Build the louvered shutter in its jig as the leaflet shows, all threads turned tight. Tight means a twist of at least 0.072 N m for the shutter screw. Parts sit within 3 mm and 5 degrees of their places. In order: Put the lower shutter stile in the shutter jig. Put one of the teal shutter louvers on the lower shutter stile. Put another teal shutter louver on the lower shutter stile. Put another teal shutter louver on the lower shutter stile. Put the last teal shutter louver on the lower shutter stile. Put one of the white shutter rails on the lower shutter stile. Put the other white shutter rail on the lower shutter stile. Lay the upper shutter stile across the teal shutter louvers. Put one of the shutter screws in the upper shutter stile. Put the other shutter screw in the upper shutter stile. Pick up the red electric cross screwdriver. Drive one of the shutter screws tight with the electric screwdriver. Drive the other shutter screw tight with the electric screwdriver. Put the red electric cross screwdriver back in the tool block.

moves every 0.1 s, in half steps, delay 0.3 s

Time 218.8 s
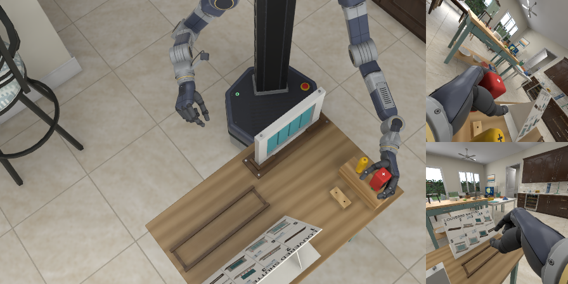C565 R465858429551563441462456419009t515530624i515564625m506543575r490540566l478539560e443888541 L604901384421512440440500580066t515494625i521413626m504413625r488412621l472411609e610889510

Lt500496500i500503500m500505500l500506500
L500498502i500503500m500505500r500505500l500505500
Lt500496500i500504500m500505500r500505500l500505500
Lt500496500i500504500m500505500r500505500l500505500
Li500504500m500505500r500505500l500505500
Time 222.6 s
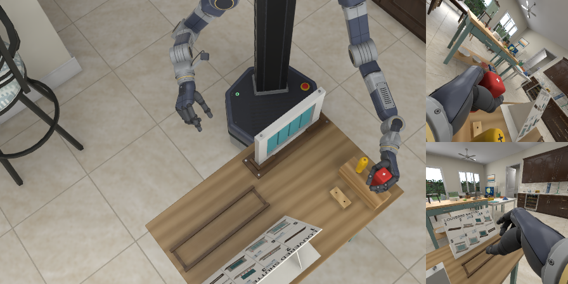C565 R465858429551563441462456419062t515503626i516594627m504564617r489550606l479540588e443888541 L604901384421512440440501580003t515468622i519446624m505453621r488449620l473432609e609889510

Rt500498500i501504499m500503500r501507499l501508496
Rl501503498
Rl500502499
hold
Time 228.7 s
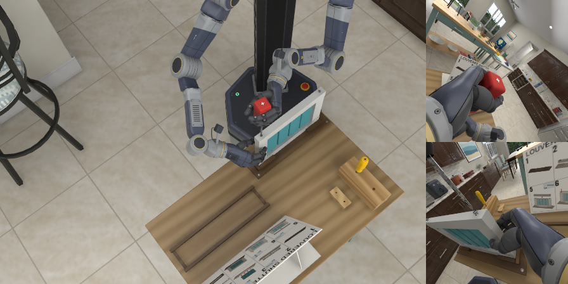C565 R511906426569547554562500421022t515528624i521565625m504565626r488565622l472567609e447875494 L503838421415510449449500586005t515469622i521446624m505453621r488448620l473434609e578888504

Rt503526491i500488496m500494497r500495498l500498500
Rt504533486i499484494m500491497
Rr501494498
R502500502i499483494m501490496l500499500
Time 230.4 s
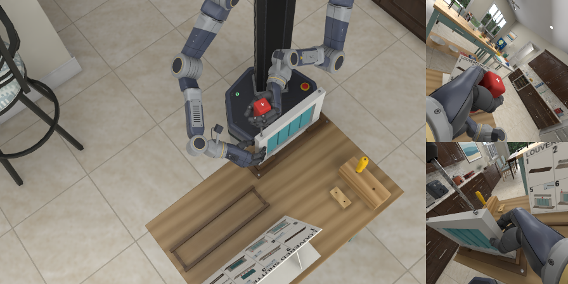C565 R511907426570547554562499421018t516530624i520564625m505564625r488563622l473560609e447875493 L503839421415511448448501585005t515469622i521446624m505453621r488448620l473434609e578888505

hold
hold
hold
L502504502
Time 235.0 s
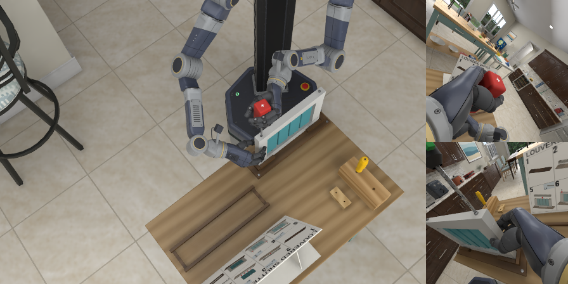C565 R511906426570547554562499421018t515530624i521563625m504563625r487563622l473560609e447875493 L503841421415511448448501585004t516469622i521446624m505453621r487449620l473435609e578889506

hold
hold
hold
hold
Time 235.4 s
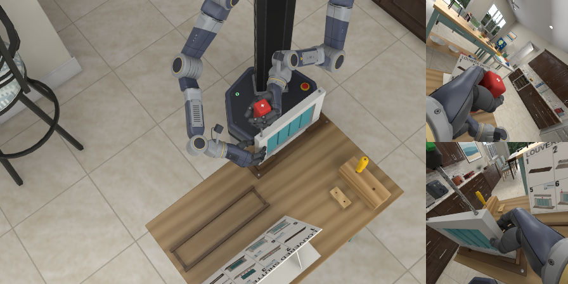C565 R511906426570547554562499421018t515530624i520563625m504563625r487563622l473560609e447875493 L503841421415511448448501585004t516469622i521446624m505453621r487449620l473435609e578889506

hold
L502510500
hold
hold
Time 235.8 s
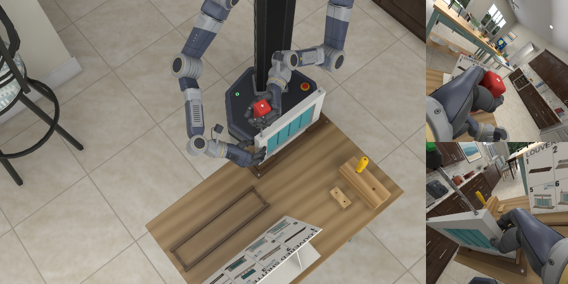C565 R511906426570547554562499421018t515530624i520563625m504563625r487563622l473560609e447875493 L503841421415511448448501585004t516469622i521446624m505453621r487449620l473435609e578889506

L502508502
hold
hold
hold
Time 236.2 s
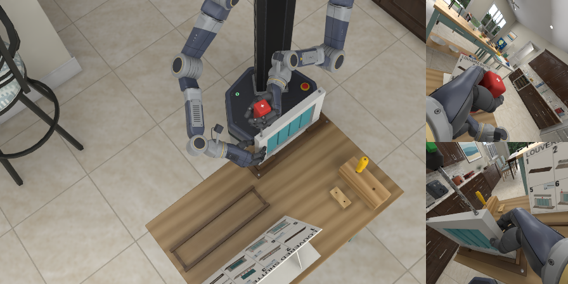C565 R511906426570547554562499421018t515530624i520563625m504563625r487563622l473560609e447875493 L503841421415511448448501585004t516469622i520446624m505453621r487449620l473435609e578889506

L502510502
hold
hold
hold
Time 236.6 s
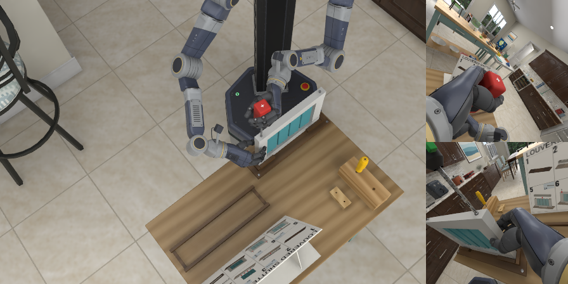C565 R511906426570547554562499421018t515530624i520563625m504563625r487563622l473560609e447875493 L503841421416511447447501585004t516469622i520446624m505453621r487449620l473435609e578889506

L500510502t497484495i500512496r501504498l500501499
hold
hold
hold
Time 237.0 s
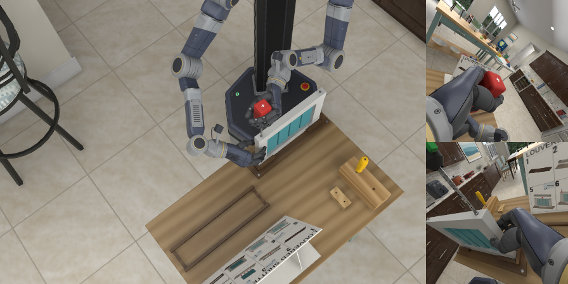C565 R511906426570547554562499421018t515530624i520563625m504563625r487563622l473560609e447875493 L504841421416511446446502584004t516468622i520445624m505453621r487448620l473434609e578889506

hold
hold
hold
hold
hold
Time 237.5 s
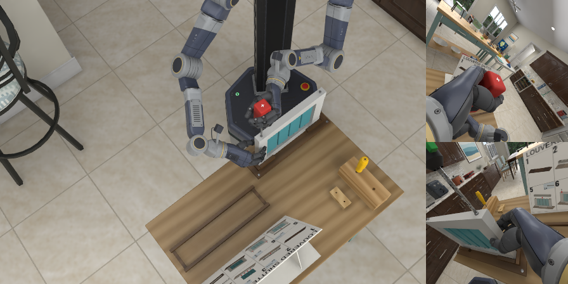C565 R511906426570547554562499421018t515530624i520563625m504563625r487563622l473560609e447875493 L504842421417511446446501584004t516467622i522445625m505453621r488449620l473434608e578889506

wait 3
Rt499528489i500484494 L502504500502500500500
L502500498502496500500
L502496500500496502500
L504494500500494502500
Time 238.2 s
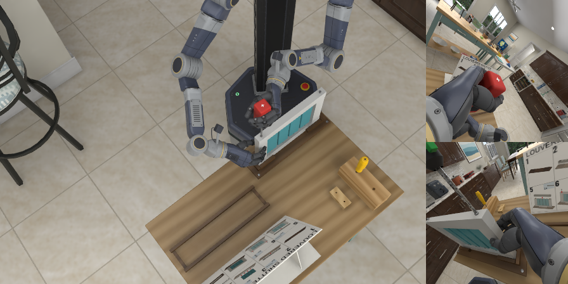C565 R511906426570547554562499421018t515530624i520563625m504563625r487563622l473560609e447875493 L503842421416511446446501584004t516467622i522445625m505453621r488449620l473434608e578889506

L504492500500492500500
L504490500498490500500
L504490502498490500500
L504492500500488498500
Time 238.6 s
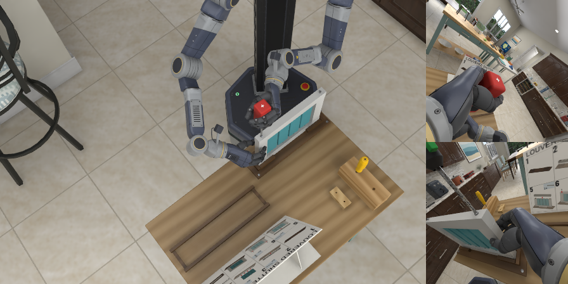C565 R511906426570547554562499421018t515530624i521563625m504563625r487563622l473560609e447875493 L504841420420511441441500581004t515467622i522445625m505453621r488449620l473434608e576889506

L504494500500488498500
L504494500500488500500
L504496500502492500500
L502498502t500484496r500503499l501501500
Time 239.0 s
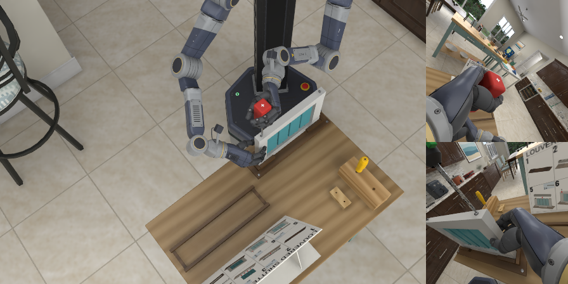C565 R511906426570547554562499421018t515530624i521563625m504563625r487563622l473560609e447875493 L504840419425511435434501575004t514468622i522445625m505453621r488449620l473434608e573888506

hold
hold
R502502504t499522493i499488496m501494498r501497499 L502490502
R502498504t499507498i500496499m500498499r500499500 L502484502
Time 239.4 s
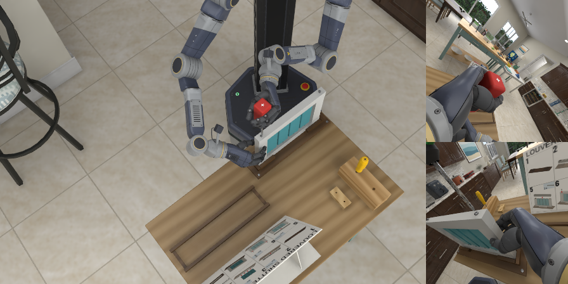C565 R511907426570547554562499421018t515530624i521563625m504563625r487563622l473560609e447875493 L505840419429511430430500571004t514468622i522445625m505453621r488449620l473434608e571887505

Rt500499500i500501500m500501500r500501500l500501500 L502482504
Rt500498500i500502500m500502500r500502500l500503500 L502484504
Rt500497500i500503500m500503500r500503500l500504500 L504488504
Rt500497500i500504500m500504500r500504500l500505500
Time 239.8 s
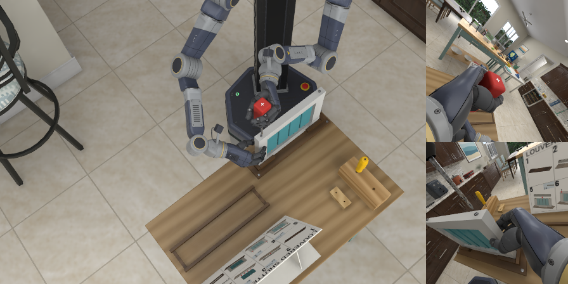C565 R511906426570547554562500421020t515529624i521563625m504564625r488563622l473560609e447875494 L505838419429511431430500572004t514468622i522445625m505453621r487449620l473434608e571886504

R502498502t500491500i500511500m500510500r500510500l500511500
Ri500509500r500510500l500511500 L502498502
Rl500511500
Ri500501500
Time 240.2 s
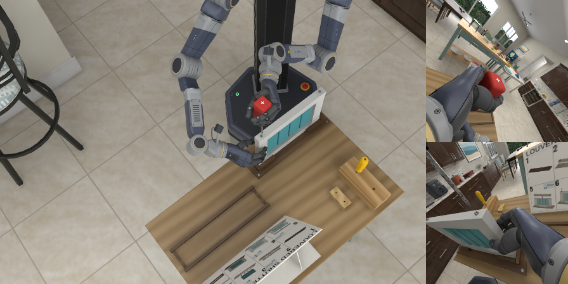C565 R511907426569547555562500421028t515525624i521568625m504568625r487567622l472565609e447875494 L505836419429511431430500572004t514468622i522445625m505453621r487449620l473434608e570885503

R498496500t500497500i500502500m500503500r500503500l500505500 L504494502
R485486490t500497500i500503500m500503500l500504500 L508480505502508500500t501483495r501504498l501501500
R470476479 L513466507504516498500
R463468472500500502500 L527468515504524496500
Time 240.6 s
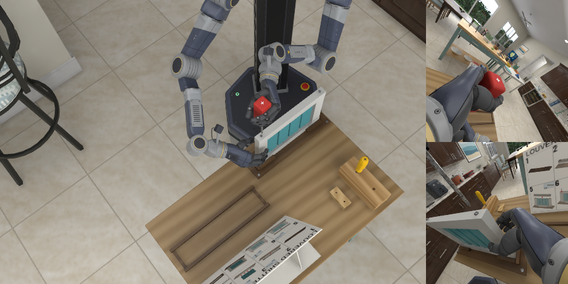C565 R511906426569547555562500421042t515518624i521575625m504576625r487576622l472578609e447875494 L505836419429511431430500572004t514468622i522445625m505453621r487449620l473434608e570885503

R465460472498500504500 L540478526506530497500
R482434484495498510500 L552488542506532499500e554514503
R504412498493498513500 L559492552506534499500
R530412517492498515500e469474505 L562498563504534496500
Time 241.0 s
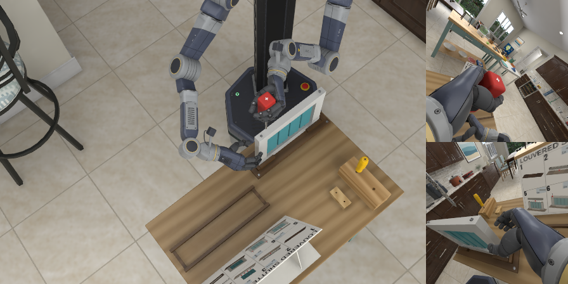C565 R504901420569548554562500421048t515516624i521578625m504578625r487578622l472581609e446871490 L508831421420514441441499581004t515468622i522445625m505453621r488449620l473433608e573885502

R553422534493498513500e473480507 L563500569502534498500
R568440543493498511500 L563504571502534500500
R575456550493500509500 L563504573502532500500
R579468556493500507500 L565504573502530500500t501484495r500502499
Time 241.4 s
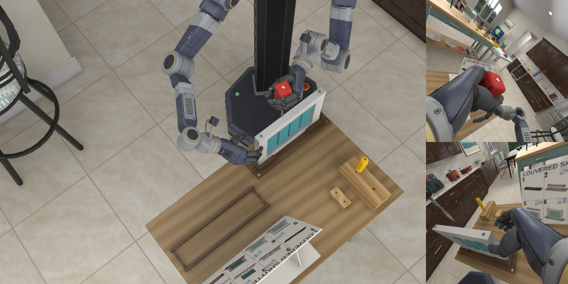C565 R506884421563557553563502422048t515516624i521578625m504578625r487578622l472581609e441864488 L520830434408517463462497593004t515468622i522445625m505453621r488449620l473433608e584889504

R580478560493500507500e497504506 L563502573500530500500
R580486562493500505500e500504504 L565502573498530502500
R578492564496500504500e504506502 L567502571498528504500
R578496566496502502500e506508501 L570502565498528504500
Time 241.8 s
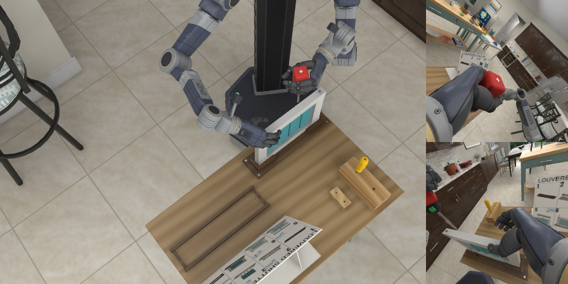C565 R523876432558564550563503422048t515516624i521578625m504578625r487578622l472581609e438864491 L534831450402516486485496599004t515468622i522445625m505453621r488449620l473433608e593893513

R575500568496502502500e508506497 L569506557498528504500
R573502568496500502500 L556516542498526504500
R570506567496500502500 L540524524498522504500
R557514556496502502500 L521520510498514502500
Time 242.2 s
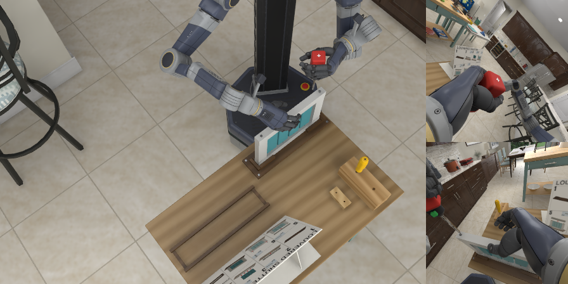C565 R540874446557568546562501422048t515516624i521578625m504578625r487578622l472581609e438865492 L548832465401513506505498600004t515468622i522445625m505453621r488449620l473433608e598896522

R538518540496502502500
R518512522
R505504509 L500498502
hold
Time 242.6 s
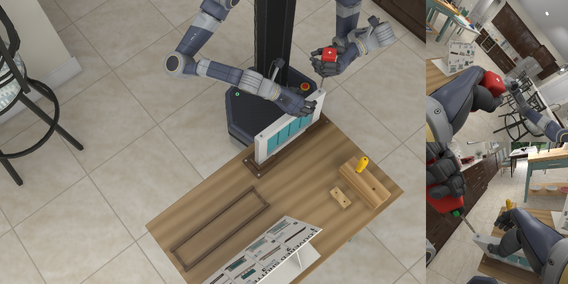C565 R554877458556570544562500421048t515516624i521578625m504578625r487578622l472581609e442867490 L556836470402511518518501598004t515468622i522445625m505453621r488449619l473433608e598898527

R500500502
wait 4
R498500502 L498498502
Lt501484496i498513495
R498500502 L498500504
hold
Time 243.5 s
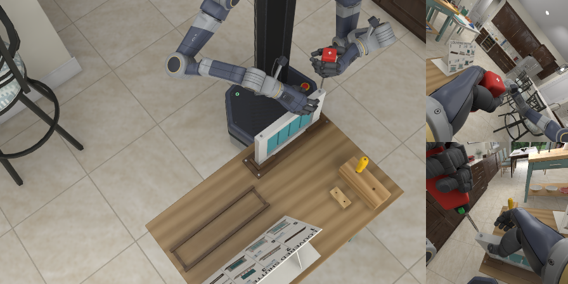C565 R555878460556570544562500421048t515516624i521578625m504578625r487578622l472581609e443868490 L556836470402511518518500598004t515468622i522445625m505453621r488449619l473433608e598898527

hold
hold
R502514504 L500502502
R501530506e499510510 L500506502498500500500
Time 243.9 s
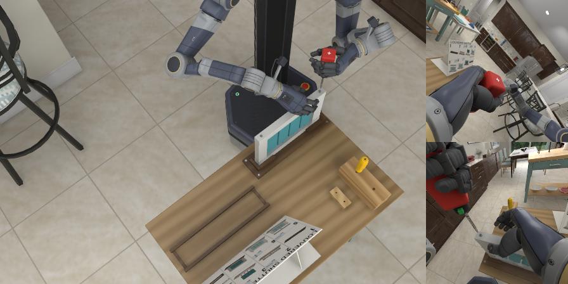C565 R555878460556570544562500421048t515516624i521578625m504578625r487578622l472581609e442868491 L555836470402511518518500598004t515468622i520445624m505453621r487449619l473434608e598898527

R499534506 L500510502
R500532504 L500508504
R502530504 L500504504
R500526502 L500500504498500498500
